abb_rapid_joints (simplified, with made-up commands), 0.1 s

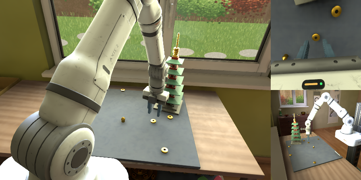R joints 23 43 109 0 28 0, 526 -200 72, 0 0 -100, -40 -92 0, 36. Torso joints 486. Base. Camera -159 -167 600, 86 7 -51, 10 -99 2
MoveAbsJ [23.3,42.8,109.2,-0.2,28.0,0.5], v10, fine, tool0;
g_MoveTo 36.4;
Set_torso [486.2];
Set_base [0.0,0.0,0.0];

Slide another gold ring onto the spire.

MoveAbsJ [23.3,45.4,109.2,-0.2,25.3,0.4], v200, fine, tool0;
Set_base [-0.1,0.0,0.0];
